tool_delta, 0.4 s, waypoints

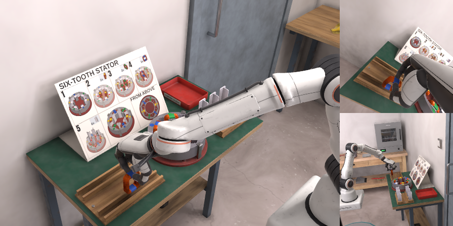R -80 867 795, -4 100 4, -69 -5 72, 4, tips 25 47 154, 26 83 156, 9 61 94, -14 58 84, -30 58 76. Base. Camera 961, 3 61 79, 100 -4 0

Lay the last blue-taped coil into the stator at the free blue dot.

R458514439501500491496t502513494i502487493m500501496r499502496l500501497
